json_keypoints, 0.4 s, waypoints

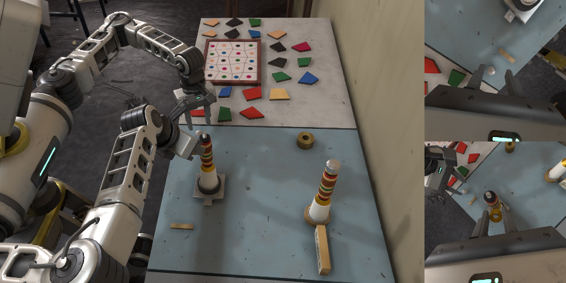R 395 122 217, 32 47 -82, 83 -56 0, 28. L 367 327 91, 5 -9 -99, -89 -45 0, 45. Base. Camera 535 -427 848, -12 66 -74, 99 11 -5
{"right": {"points": [356.3, 65.1, 315.8, 374.9, 135.4, 217.4, 414.6, 108.6, 217.4]}, "left": {"points": [361.8, 338.7, 210.3, 338.5, 312.7, 91.0, 396.5, 342.1, 91.0]}, "base": [0.0, 0.0, 0.000]}

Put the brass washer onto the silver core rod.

{"right": {"points": [363.3, 81.7, 342.6, 392.3, 144.8, 244.2, 409.5, 133.7, 244.2]}, "left": {"points": [357.4, 357.1, 176.6, 328.5, 342.8, 56.5, 386.5, 372.3, 56.7]}, "base": [0.2, 0.0, 0.000]}
